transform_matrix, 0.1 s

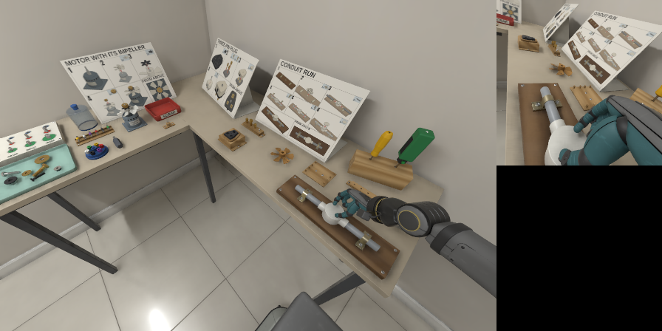R 393 247 68, -26 32 -91, 78 63 0, 16, tips 13 18 104, 13 58 104, 5 36 61. Base. Head 47 48. Camera -6 216 585, 46 49 -74, 73 -69 0
matrix: -0.572 0.778 -0.260 0.393 0.708 0.628 0.322 0.247 0.414 0.000 -0.910 0.068; gripper: 0.016; thumb: 0.013 0.018 0.104; index: 0.013 0.058 0.104; middle: 0.005 0.036 0.061
base: 0.000 0.000 0.000
head: 0.816 0.830

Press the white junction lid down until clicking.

gripper: 0.020; thumb: 0.012 0.016 0.105; index: 0.013 0.062 0.106; middle: 0.005 0.036 0.063
head: 0.813 0.830
